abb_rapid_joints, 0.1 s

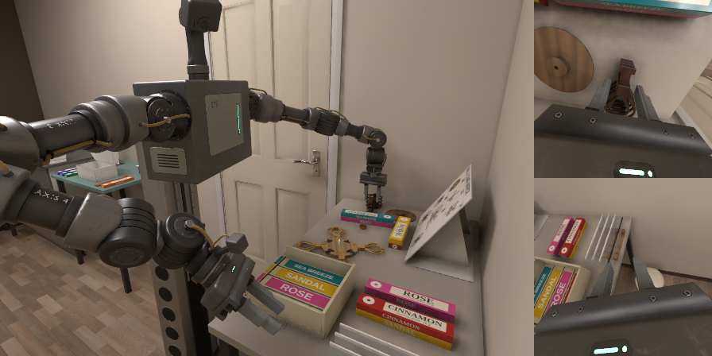R joints -1 91 -41 134 2 -36 -98, 434 -417 1049, 76 14 -64, 18 -98 0, 36. L joints 70 45 -88 37 -72 1 159, 555 573 905, 0 0 -100, -98 21 0, 42. Torso joints 875. Base. Camera 584 -793 1423, -36 88 -30, 93 37 -4
T_ROB_R: MoveAbsJ [-0.7,90.7,-41.0,134.4,2.0,-35.8,-97.6], vmax, fine, tool0;
T_ROB_R: g_MoveTo 35.7;
T_ROB_L: MoveAbsJ [70.1,45.1,-87.7,36.6,-71.8,1.0,159.2], vmax, fine, tool0;
T_ROB_L: g_MoveTo 42.1;
Set_torso [875.3];
Set_base [0.0,0.0,0.0];

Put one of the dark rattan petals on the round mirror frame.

T_ROB_R: MoveAbsJ [-0.7,90.7,-41.0,134.4,2.0,-35.8,-97.7], vmax, fine, tool0;
T_ROB_L: MoveAbsJ [69.8,45.1,-87.6,36.6,-71.3,1.1,159.0], vmax, fine, tool0;
T_ROB_L: g_MoveTo 16.1;
